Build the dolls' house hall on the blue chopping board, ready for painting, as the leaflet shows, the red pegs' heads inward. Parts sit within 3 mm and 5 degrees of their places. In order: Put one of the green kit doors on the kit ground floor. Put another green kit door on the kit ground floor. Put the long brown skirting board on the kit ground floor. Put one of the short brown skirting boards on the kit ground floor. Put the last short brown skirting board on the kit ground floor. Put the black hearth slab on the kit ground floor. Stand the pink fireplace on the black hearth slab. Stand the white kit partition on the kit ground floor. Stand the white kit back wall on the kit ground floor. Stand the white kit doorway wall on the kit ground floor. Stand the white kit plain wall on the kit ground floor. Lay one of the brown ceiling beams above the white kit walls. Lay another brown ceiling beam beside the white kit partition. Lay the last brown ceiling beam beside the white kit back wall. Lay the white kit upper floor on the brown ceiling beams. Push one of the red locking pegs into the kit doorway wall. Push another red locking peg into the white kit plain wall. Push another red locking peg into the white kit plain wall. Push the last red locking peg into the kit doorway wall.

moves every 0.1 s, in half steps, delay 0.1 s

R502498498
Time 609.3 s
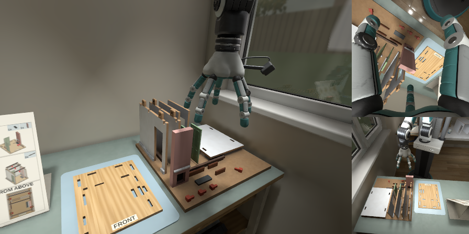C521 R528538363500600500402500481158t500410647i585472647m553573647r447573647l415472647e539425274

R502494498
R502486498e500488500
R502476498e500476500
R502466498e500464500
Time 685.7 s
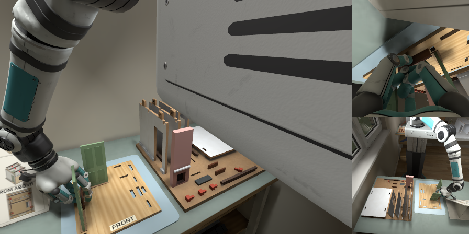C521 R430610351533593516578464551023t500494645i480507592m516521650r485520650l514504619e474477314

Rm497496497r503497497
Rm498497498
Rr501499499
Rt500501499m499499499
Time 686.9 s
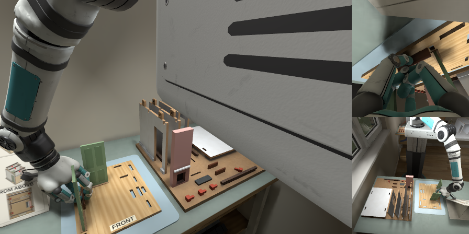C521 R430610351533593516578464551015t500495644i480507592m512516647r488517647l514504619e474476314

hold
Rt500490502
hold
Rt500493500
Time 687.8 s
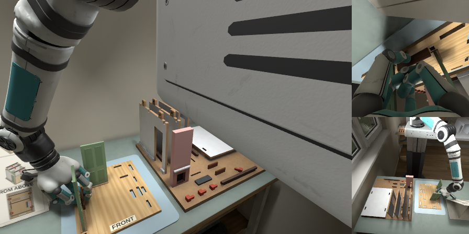C521 R430610351533593516578464551020t500487644i480507592m512516647r488517647l514504619e474476314

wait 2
R502482498
R502462498
R502434500
R504412501
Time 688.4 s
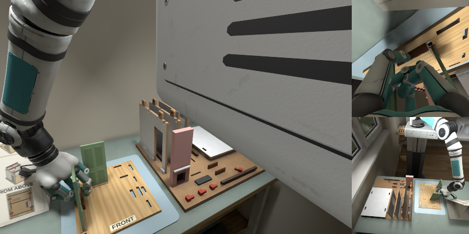C521 R430603351533593516578464551020t500486645i480507592m512516647r488517647l514504619e473468315

R504388501
R510374502498498500500
R519370506496494499500
R531372510494490499500
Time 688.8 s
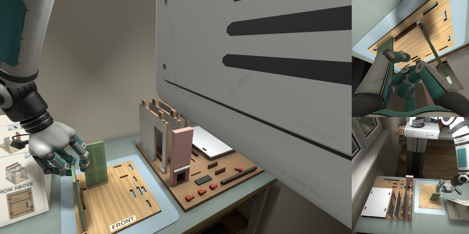C521 R431580352532594516577465553020t500486645i480507592m512516647r488517647l514504619e474449315

R548378517492482500500
R565390524489476502500
R584414532486468501500
R600440539484460501500
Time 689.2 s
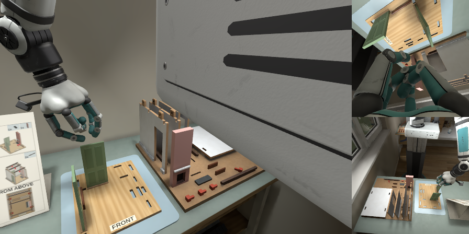C521 R442556356528595514569470566020t500486645i480507592m512516647r488517647l514504619e484423316

R614466544483454503500
R621486547483452505500
R626496546483452505500
R626500544485452503500
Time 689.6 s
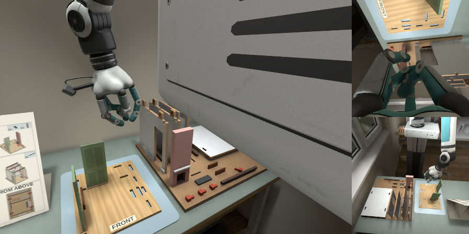C521 R467550366521597510542482589020t500486645i480507592m512516647r488517647l514504619e499407322

R626500542487452504500
R626498542489454506500
R629498541489454506500
R629498541491456506500
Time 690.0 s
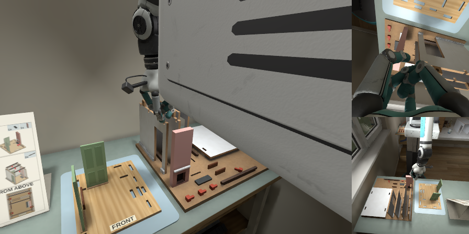C521 R494550376513599506509492599020t500486645i480507592m512516647r488517647l514504619e515401329

R627500538491458506500
R627500538493458507500
R626512536493458507500
R622526535495460505500
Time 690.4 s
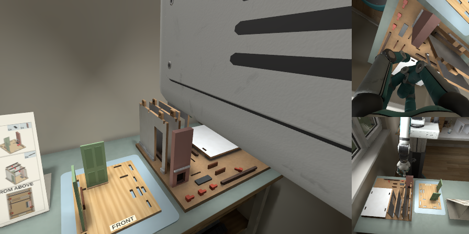C521 R521551385506600503478499598020t500486645i480507592m512516647r488517647l514504619e532398336

R610550531495464505500
R597572526497468506500
R576596520497474504500
R554612514500482502500
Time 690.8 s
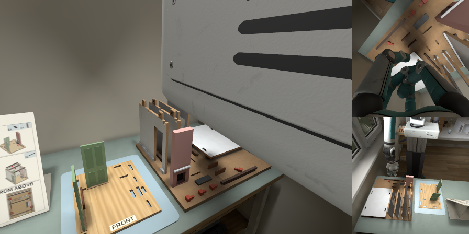C521 R544564391501600500454501589020t500486645i480507592m512516647r488517647l514504619e546406348

R533622508500488500500
R518624501502494500500
R506612499502496500500
R500594498
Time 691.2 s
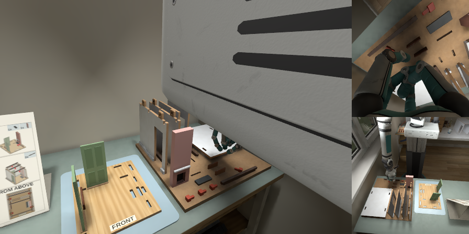C521 R550590393500600499448501585020t500486645i480507592m512516647r488517647l514504619e552428362

R498568498
R499544496
R498520498
hold
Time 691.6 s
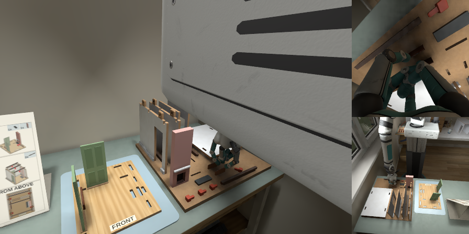C521 R550604393500600499447501585020t500486645i480507592m512516647r488517647l514504619e552442366

hold
hold
hold
R500508498
R500520498
